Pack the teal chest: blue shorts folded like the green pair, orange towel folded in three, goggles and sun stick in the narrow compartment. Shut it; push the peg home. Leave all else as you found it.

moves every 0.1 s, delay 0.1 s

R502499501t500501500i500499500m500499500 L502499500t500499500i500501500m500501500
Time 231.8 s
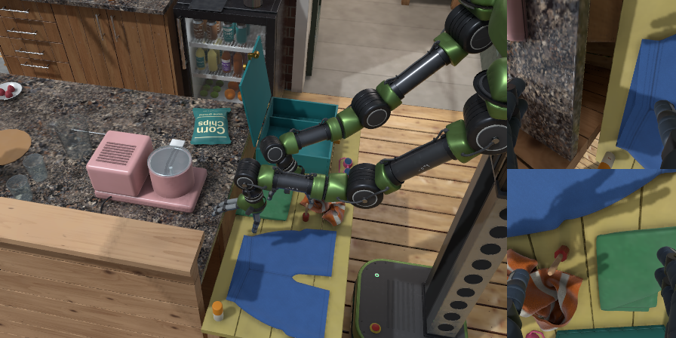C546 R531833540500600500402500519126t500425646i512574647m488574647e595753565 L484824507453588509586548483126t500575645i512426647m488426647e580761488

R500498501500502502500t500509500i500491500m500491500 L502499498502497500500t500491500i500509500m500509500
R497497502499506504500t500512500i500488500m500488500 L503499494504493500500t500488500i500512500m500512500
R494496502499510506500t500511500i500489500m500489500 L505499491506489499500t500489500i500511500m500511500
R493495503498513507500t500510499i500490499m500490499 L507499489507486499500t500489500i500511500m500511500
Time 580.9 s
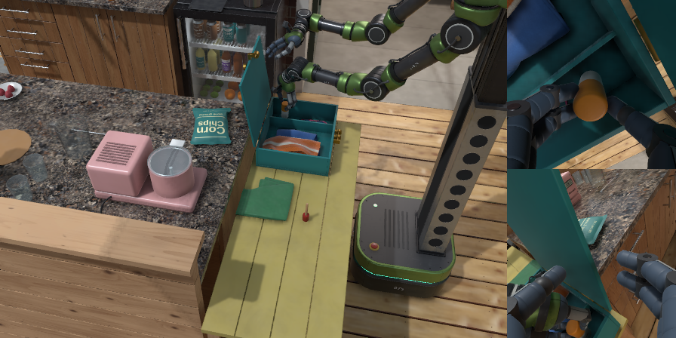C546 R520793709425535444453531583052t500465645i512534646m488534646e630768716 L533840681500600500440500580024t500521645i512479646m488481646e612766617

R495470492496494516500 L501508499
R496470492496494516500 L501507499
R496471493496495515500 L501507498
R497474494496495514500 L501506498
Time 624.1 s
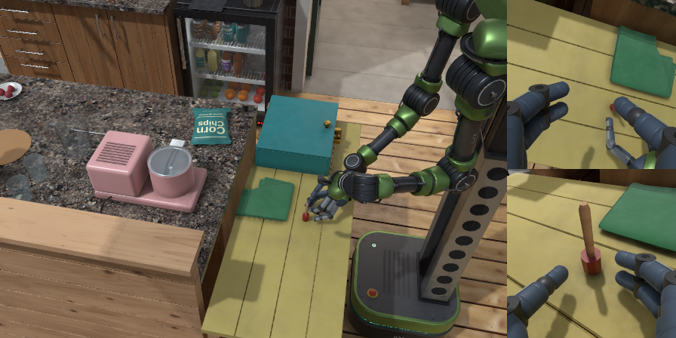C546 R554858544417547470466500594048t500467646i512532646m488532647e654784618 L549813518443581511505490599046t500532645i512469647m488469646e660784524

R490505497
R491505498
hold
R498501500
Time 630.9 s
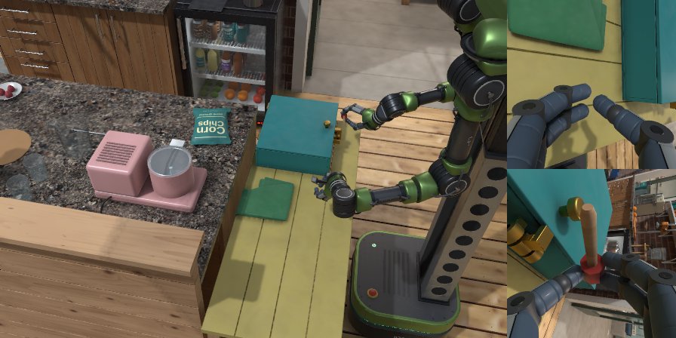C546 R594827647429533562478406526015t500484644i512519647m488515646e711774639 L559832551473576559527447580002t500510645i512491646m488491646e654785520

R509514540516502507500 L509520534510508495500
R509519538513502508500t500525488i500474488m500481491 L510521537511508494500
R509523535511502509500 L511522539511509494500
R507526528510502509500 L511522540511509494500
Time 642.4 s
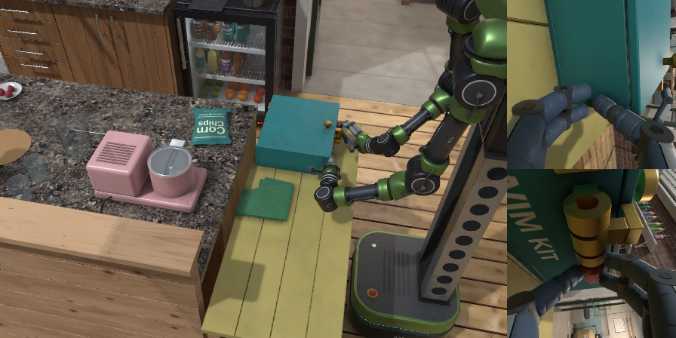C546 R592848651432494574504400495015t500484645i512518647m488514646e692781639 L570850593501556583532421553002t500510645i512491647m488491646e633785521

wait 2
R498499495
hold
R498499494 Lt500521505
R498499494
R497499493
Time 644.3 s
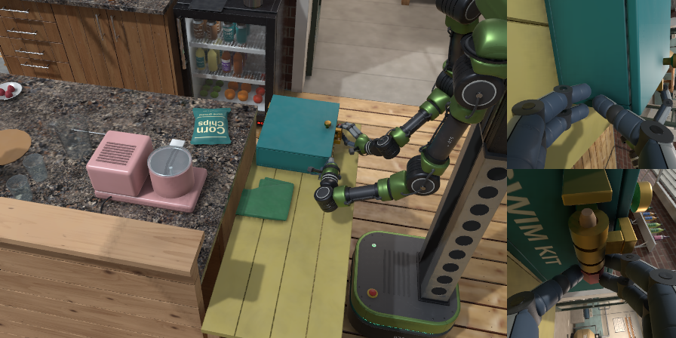C546 R592848648433494574503400495016t500484645i512518647m488514646e690782640 L570850593501556583532421553002t500510645i512491647m488491646e633785521

hold
R498499493
Lt500524506
R498499494
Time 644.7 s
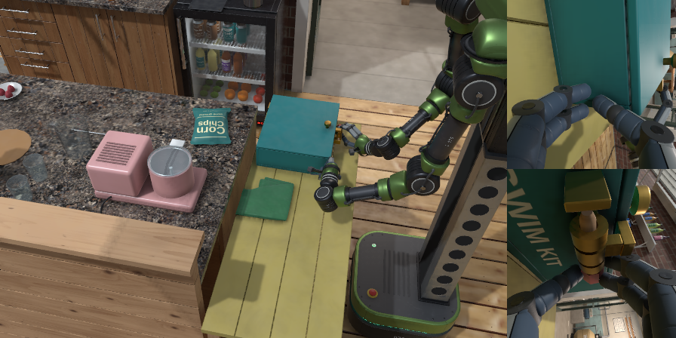C546 R591848647432494573504400495016t500484645i512518647m488514646e689782640 L570850593501556583532421553002t500510645i512491647m488491646e633785521

Lt500525506
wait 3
R498499496
R498499495 Lt500525506
hold
R498499495
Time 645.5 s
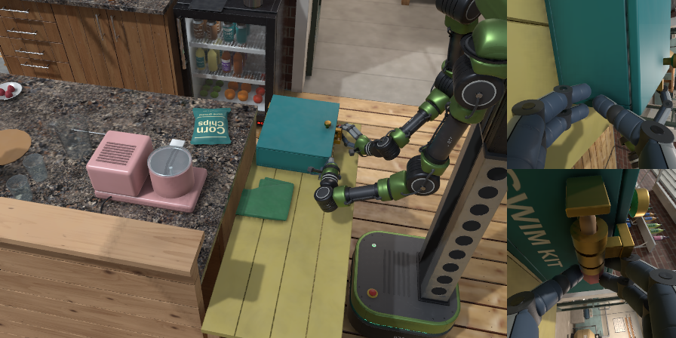C546 R591848646432494574504400495016t500484645i512518647m488514646e689782640 L570850593501556583532421553002t500510645i512491647m488491646e633785521

R498499494 Lt500526506
hold
R497499493
hold
R497499492t500527485i500477490m500481491
hold
Lt500527506
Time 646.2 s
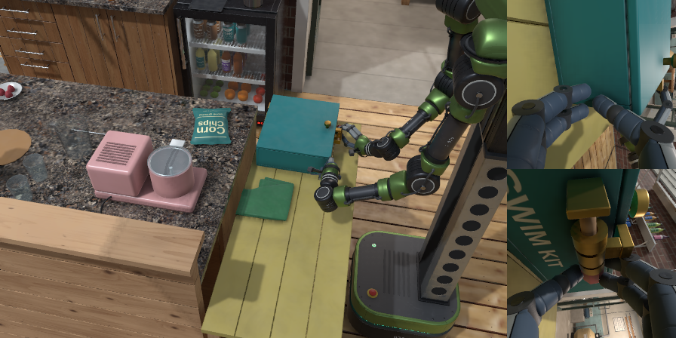C546 R591848646433494574504400495016t500484645i512518647m488514646e688782640 L570850593501556583532421553002t500510645i512491647m488491646e633785521

R496498491
hold
R496498490
hold
R496498490
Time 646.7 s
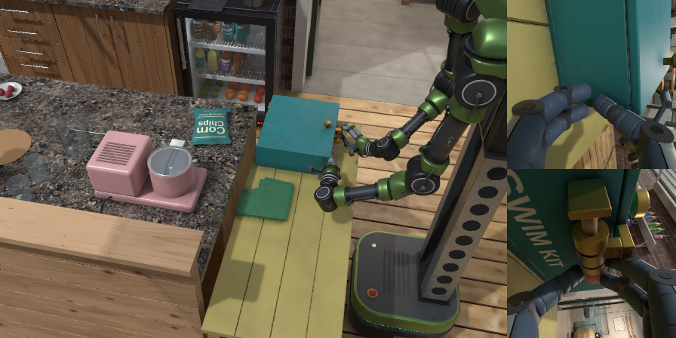C546 R592848646433494574503400495015t500485644i512519647m488515646e688782640 L570850593501556583532421553002t500510645i512491647m488491646e633785521

R496498489 Lt500528506
hold
R495498490
hold
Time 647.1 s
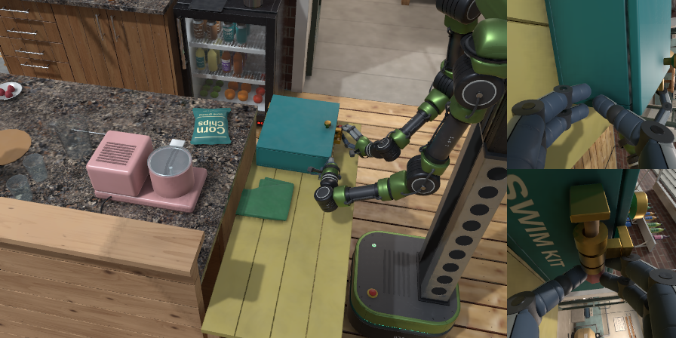C546 R592848644433494574504400496013t500487643i512519647m488515646e688782641 L570850593501556583532421553002t500510645i512491647m488491646e633785521

R494498492t500523489
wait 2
Lt500529506
R495498494 L502499505
R495498495
R496498496 L502499504
R497498497 L502498504
R497498498 L502498503
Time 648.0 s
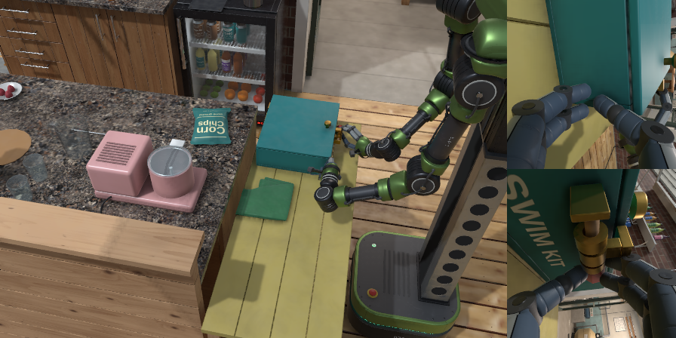C546 R592848644433494574504400496013t500488643i512519647m488515646e688782641 L570850593501556583532421553003t500511646i512491647m488491646e633785521

R498498499 L502498503
R499498500 L502498503
L502498503t500524504
Lt500522504
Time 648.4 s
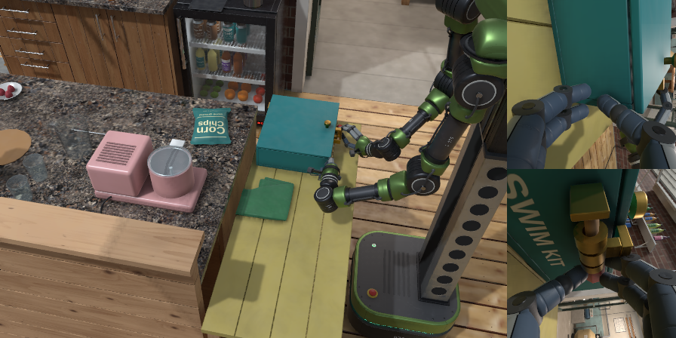C546 R592848645432494573504400496012t500488643i512519647m488515646e688782641 L570850593501556583532421553007t500515647i512491647m488491646e633785521

Lt500520503
R499498497 Lt500518503
Lt500516503
Lt500515503
Rt500513494i500486495m500489496 Lt500513503
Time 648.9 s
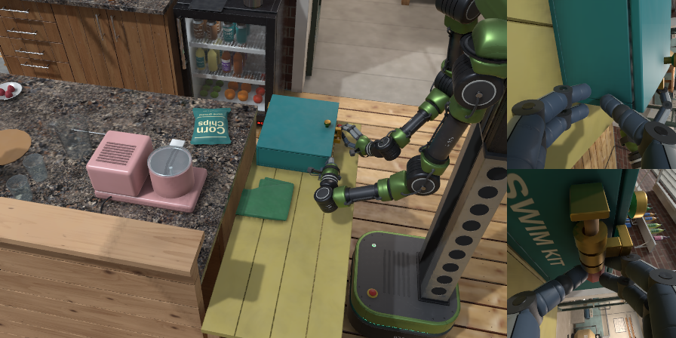C546 R592848646432494573504400495012t500488643i512519647m488515646e689782641 L570850593501556583532421553010t500517648i512491647m488491646e634785521

Rt500501500i500499500m500499500 Lt500512502
Rt500499500i500501500m500502500 Lt500510502
Rt500498500i500503500m500503500 Lt500509502
Rt500497499i500504499m500505500 Lt500508502
Rt500492500i500507499m500508500 Lt500507502
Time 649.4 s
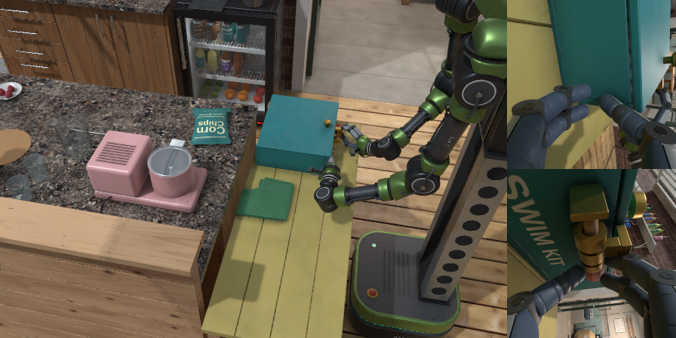C546 R592848646432494573504400496016t500485644i512521648m488516646e689782641 L570849593501556583532421552009t500517647i512491647m488491646e634785521

Rt500486501i500511499m500510500 Lt500506501
Rt500488502i500512500 Lt500505501
Ri500511500m500506501 Lt500504501
Ri500509500 Lt500503501
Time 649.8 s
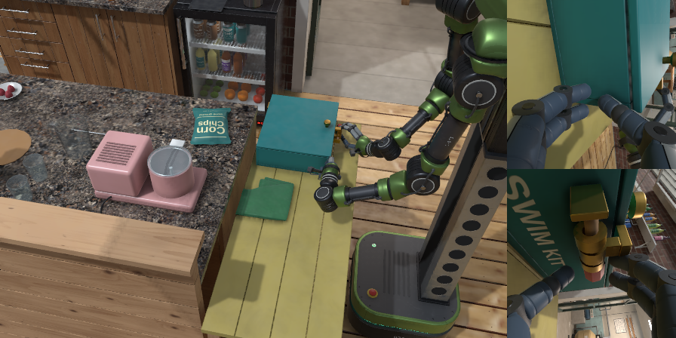C546 R592848645432494573504400496037t500472645i512527646m488526646e689782641 L570849593501556583532421552008t500515647i512491647m488491646e633785521

Lt500503501
Lt500502501
Lt500501501
hold
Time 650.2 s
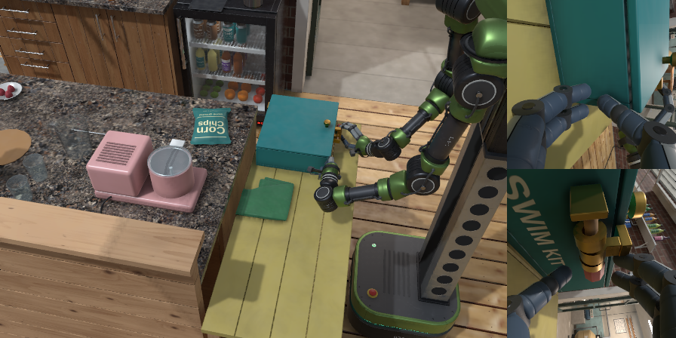C546 R592848645432494573504400496041t500471645i512530646m488528647e689782641 L570849593501555583532421552007t500515647i512491647m488491646e633785521

Lt500501500
Ri500501500 Lt500500499
Ri500498500
R503500500i500497500 L501500500t500499500
R507499501i500496500 Lt500498500
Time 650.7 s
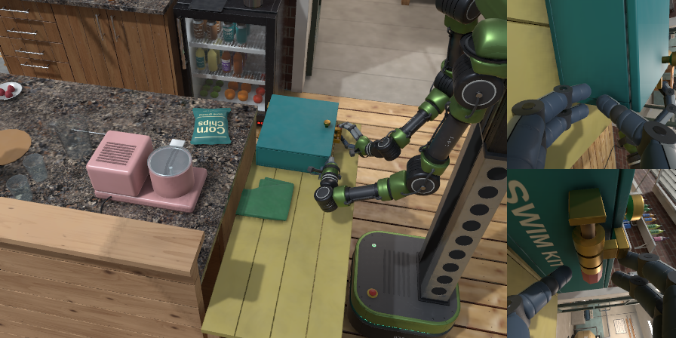C546 R592848645432494573504400496043t500471645i512535646m488528647e688782641 L570849593501555583532421552006t500514646i512491647m488491646e633785521

R511499503i500495500
R513499504i500495500 Lt500498499
R514500506i500496500
R514500507
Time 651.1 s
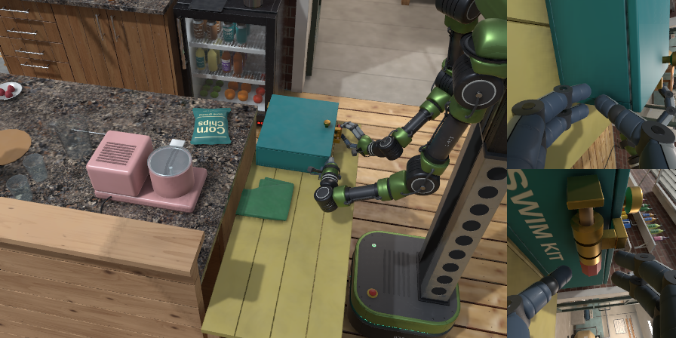C546 R594848646432494573504400496041t500471645i512531647m488528647e690781643 L570849593501555583532421552004t500512646i512491647m488491646e633785521

R514500509
R513499510
R512499510
R511499510
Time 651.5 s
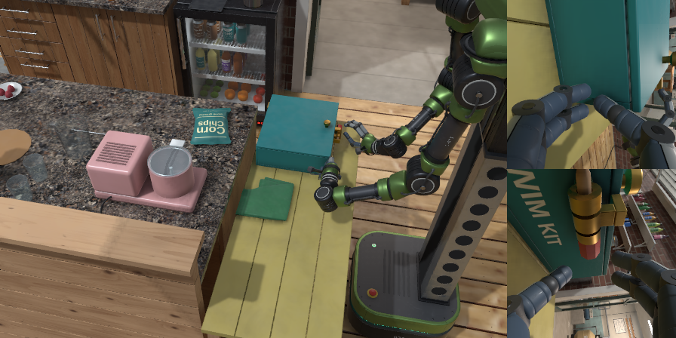C546 R599848649432494573504400495040t500471645i512528646m488528647e693780645 L570849593501556583532421552003t500511645i512491647m488491646e633785521

R509499508
R506500506
hold
hold
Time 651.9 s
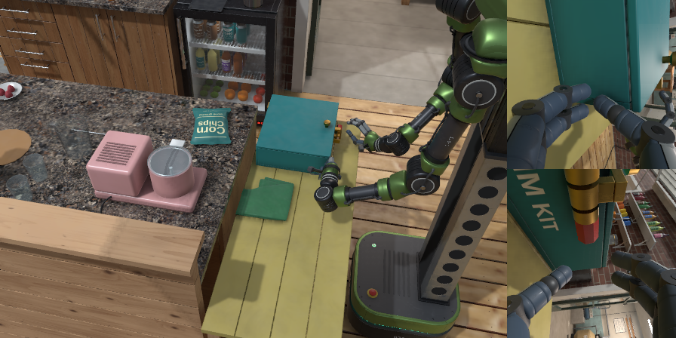C546 R602848652432494573504400495040t500471645i512528646m488528647e697779646 L570849594501556583532421552003t500511645i512491647m488491646e633785521

hold
R500499499500495500500
R501499499500490500500
R501499500500485500500
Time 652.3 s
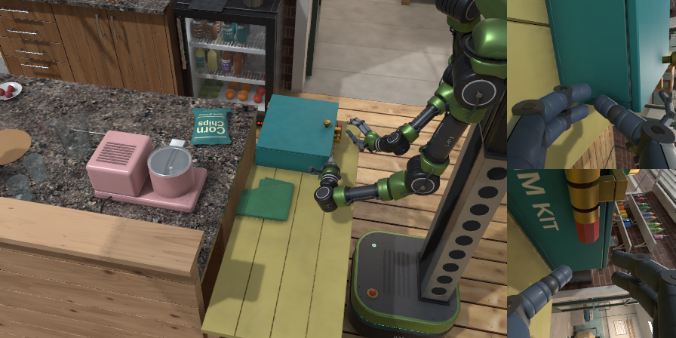C546 R601848652430494571504400496040t500471645i512528646m488528647e697779646 L570849593501556583532421552003t500511645i512491647m488491646e633785521

R501499500500483500500
R500499499499481499500
R500498498499481499500 L501500500
R500498498500482499500
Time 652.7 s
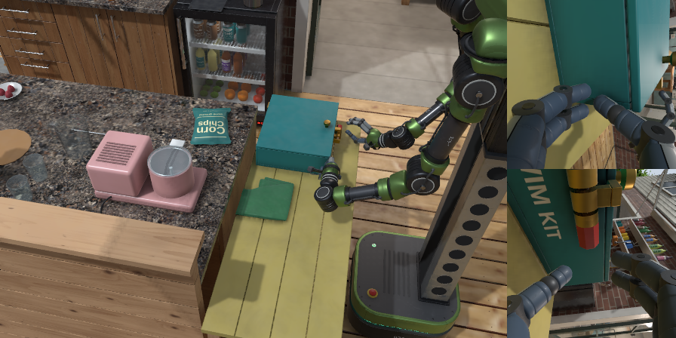C546 R601848652417495555504400497040t500471645i512528646m488528647e706775643 L570849594501556583532421552003t500511645i512491647m488491646e633785521

R500499498500484500500
R499499498500485500500 L500499500
R499499498500486500500
R499500498500490500500 L500499501
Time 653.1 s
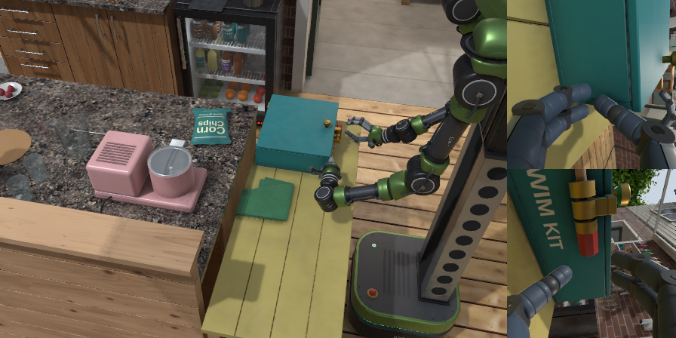C546 R600847651408495539504400498040t500471645i512528646m488528647e714773624 L570849594501556583532421552003t500511645i512491647m488491646e633785522

hold
R500500499
R501500500500499500500
hold
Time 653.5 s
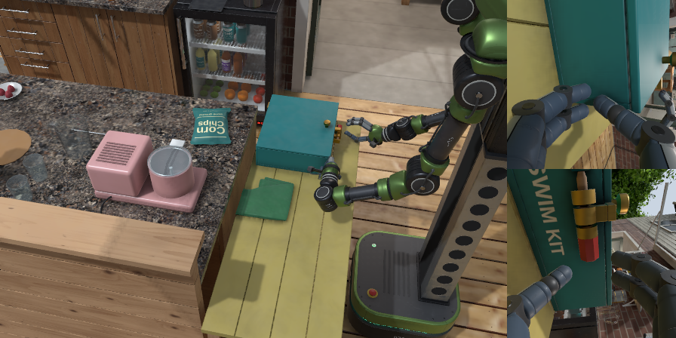C546 R600847650406496532504400498040t500471645i512528646m488528647e712773611 L570849594501555583532421552003t500511645i512491647m488491646e633785522

hold
R501497506502502500500t500496500i500503500m500504499 L501499496t500504500i500496500m500496500
R501494512504505500500t500488500i500512500m500512499 L500498493t500512500i500487500m500488500
R501491517505507501500t500480500i500520500m500520500 L500497491t500520500i500480500m500480500
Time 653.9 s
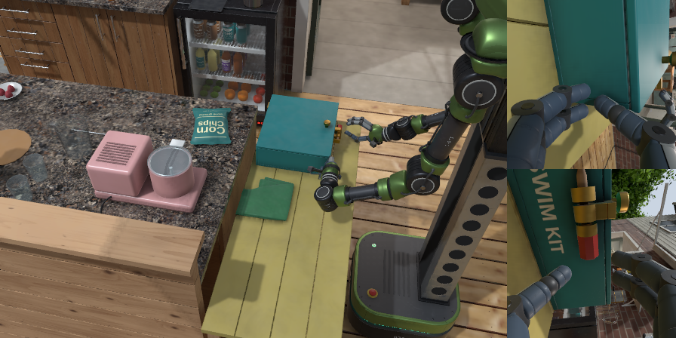C546 R600847651406495533504400497043t500469645i512529647m488529647e712772610 L570849593501556583532421552006t500513645i512489646m488489646e633785522

R502490518506508501500t500475500i500525500m500525500 L500496490t500525500i500475500m500474500
R502490518506508501500t500474500i500526500m500527500 L501495490t500527500i500472500m500472500
R502489518506508501500t500474500i500528500m500528500 L501493490t500530500i500471500m500471500
R502488517506508501500t500484501i500519500m500519500 L500493490t500538498i500471500m500472500
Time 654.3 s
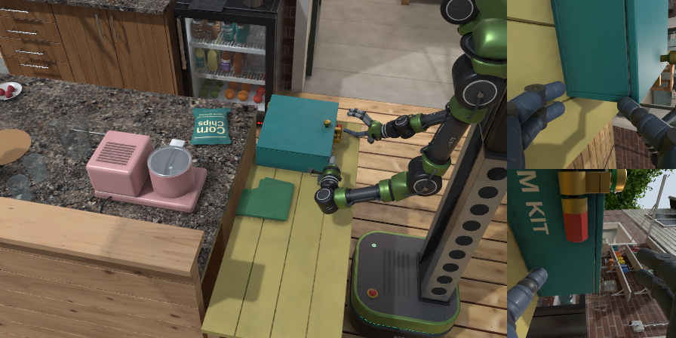C546 R600844658409492541504401490100t500441646i512558647m488558647e711773609 L570848590501555583532421552061t500539646i512461647m488461647e635785521

R503487517506508501500t500490500i500512499m500511499 L500492490t500544494i500472500m500472500
R503487517506508500500t500495499 L501492491t500536493i500479499m500479499
R503487516506508500500 L502492490t500510499m500488499
R503487515506507500500 L502491489t500495503m500495499
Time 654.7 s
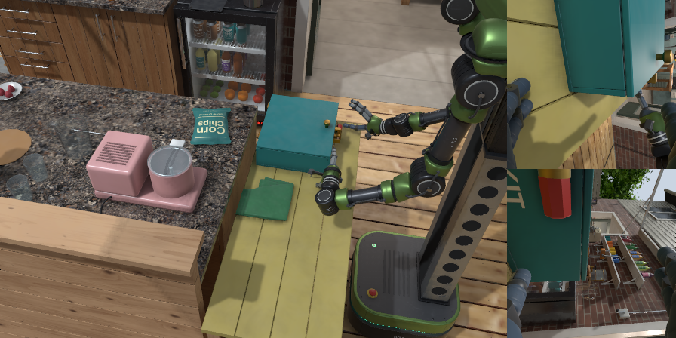C546 R601839664413488549503402482126t500426646i512574647m488574647e711773610 L570845586501555583532421552126t500584641i512429647m488429647e637785520

R503486514506507501500t500499500 L501491489t500491504m500498500
R503486514505507501500 L501490489
R503485514505507502500 L501490489
R502485514505507502500 L502489488
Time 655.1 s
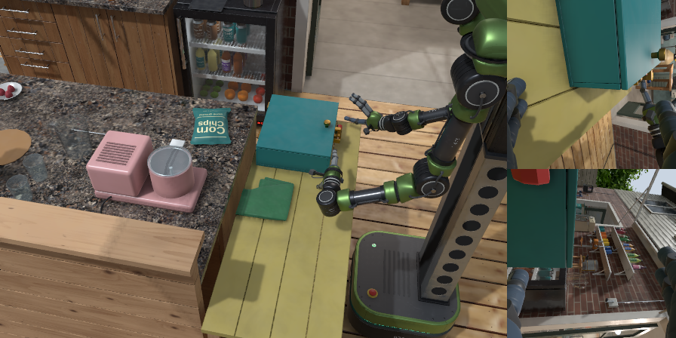C546 R602835669418484555502403475126t500425645i512574647m488574647e711773610 L570842583501556583532421552126t500576645i512426646m488426646e639785519

R502484513505507502500 L502488488
R502484512505507502500 L503487489
R503483511505506502500 L503486489
R503483511505506502500 L503486489
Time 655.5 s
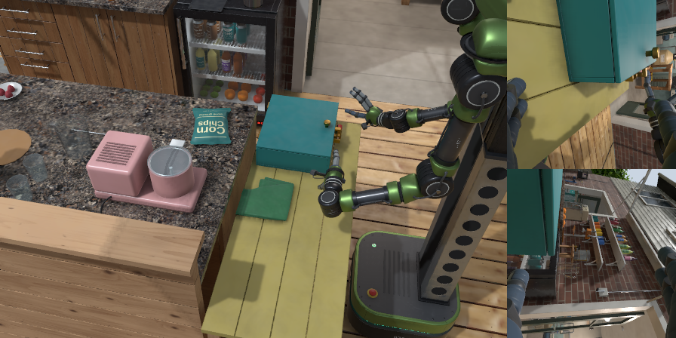C546 R603829674423479560502405469126t500425645i512574647m488574647e711773611 L571838578501556583532421552126t500575645i512426646m488426646e642785519

R503483510504506502500 L503486489
R502485509504506502500 L503487489
R502485509504505502500 L503487490
R502486509504505502500 L503488491
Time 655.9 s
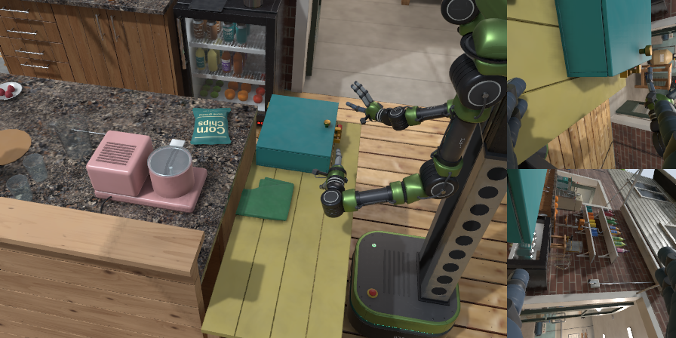C546 R603823677428474564502407464126t500425645i512574647m488574647e711773611 L572834575501556583532421552126t500575645i512426646m488426646e645786519

R503486508503505502500 L503488491
R503487507503505502500 L503488491
R503488507503505502500 L503488492
R503488506503504502500 L503488493
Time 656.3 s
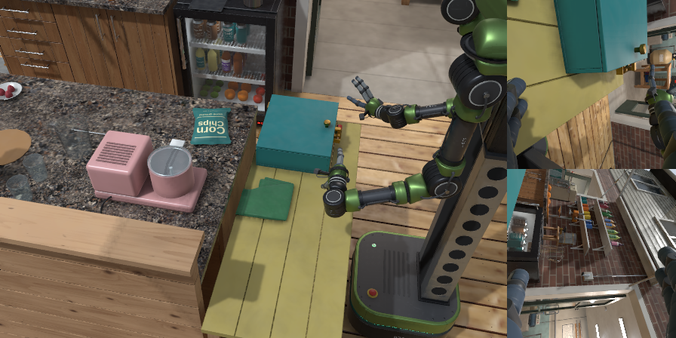C546 R604819680432470567502408461126t500425645i512574647m488574647e711773611 L572829571501556583532421552126t500575645i512426646m488426646e648786519

R503489506503504501500 L503489493
R503489505502504501500 L503489493
R503490505502504501500 L502490493
R502491504502503502500 L502491494
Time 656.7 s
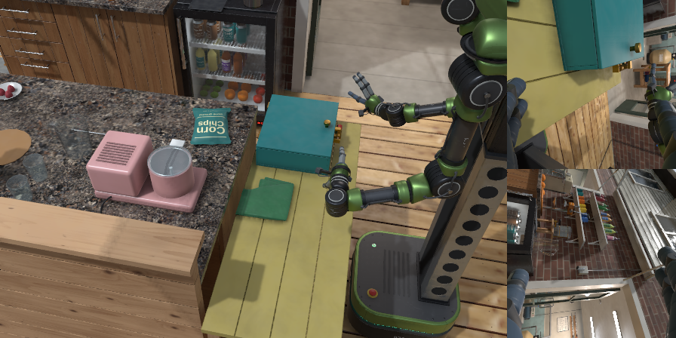C546 R605815682436467569501409458126t500425645i512574647m488574647e711773611 L573826569501556583532421552126t500575645i512426646m488426646e649786519

R502492504502503501500 L502491495
R502492503502502501500 L502492496
R502493503501502501500 L502493496
R502494502501502501500 L502494496
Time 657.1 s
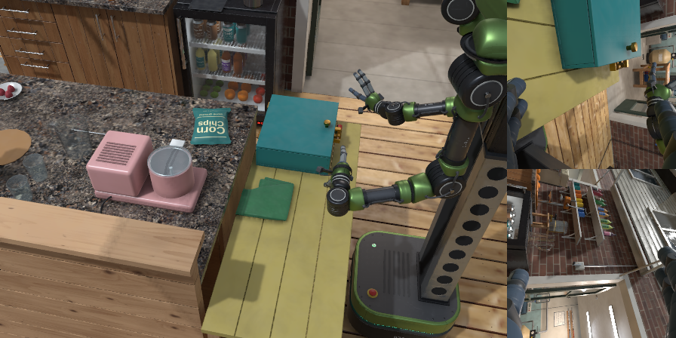C546 R606812683438465570501410456126t500425645i512574647m488574647e711773612 L574823567501556583532421552126t500575645i512426646m488426646e651785519

R502495502501502501500 L502495497
R502495502 L502495498
R501496502501501501500 L502496498
R501497501
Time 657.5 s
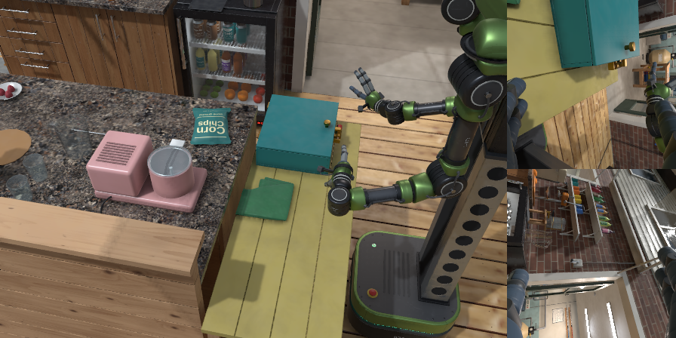C546 R606810684440463571501411455126t500425645i512574647m488574647e711773612 L574821566501556583532421552126t500575645i512426646m488426646e651785519

L501498499
hold
hold
hold
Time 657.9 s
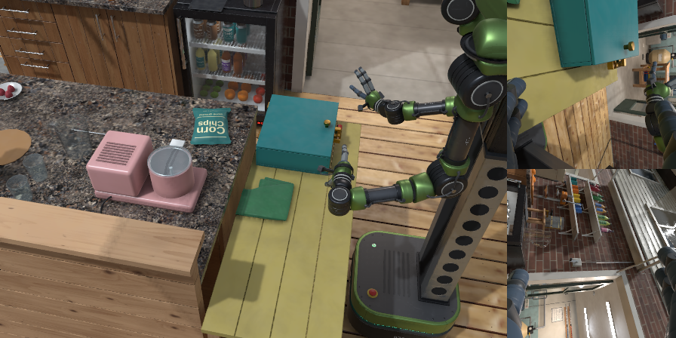C546 R606810684441463571501411454126t500425645i512574647m488574647e711773612 L574820566501556583532421552126t500575645i512426646m488426646e652785519

hold
hold
hold
hold
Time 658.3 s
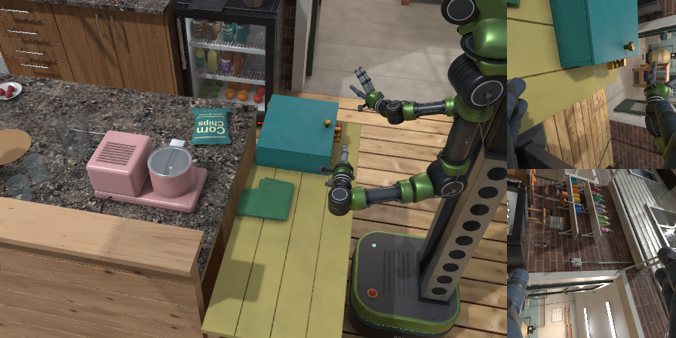C546 R606810684441463571501411454126t500425645i512574647m488574647e711773612 L574820566501555583532421552126t500575645i512426646m488426646e652785519

hold
hold
hold
hold
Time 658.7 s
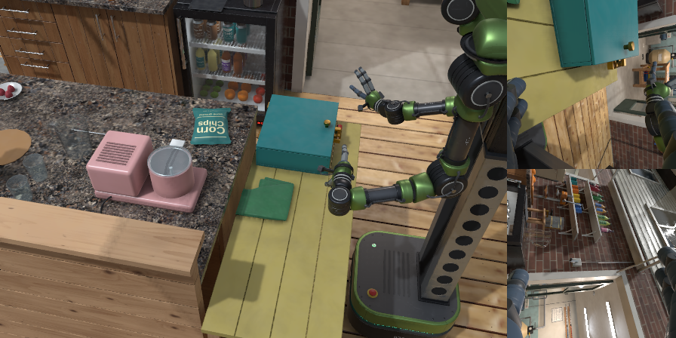C546 R606810684441463571501411454126t500425645i512574647m488574647e711773612 L574820566501555583532421552126t500575645i512426646m488426646e652785519

done
